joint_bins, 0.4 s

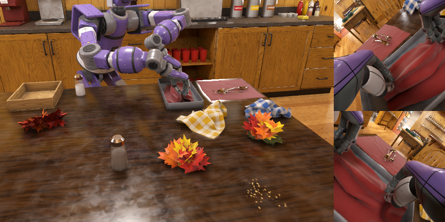R joints 102 36 -66 71 96 -54 -38, 652 -98 798, 7 15 -99, 47 87 17, 0, tips 16 45 122, 20 57 126, 4 53 124, -12 50 122. L joints 131 10 -108 100 65 -96 131, 523 -3 805, 0 0 -100, -77 -63 0, 0, tips 15 -45 122, 21 -57 125, 5 -55 124, -13 -54 122. Torso joints 293. Base. Camera 1350 -999 1258, -59 68 -44, 75 66 0

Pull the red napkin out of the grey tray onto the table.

127 130 129 130 129 129 127 1 128 128 128 128 128 128 128 128 128 128 128 128 130 125 131 128 131 124 129 0 128 128 128 128 128 128 128 128 128 128 128 128 128 128 128 128
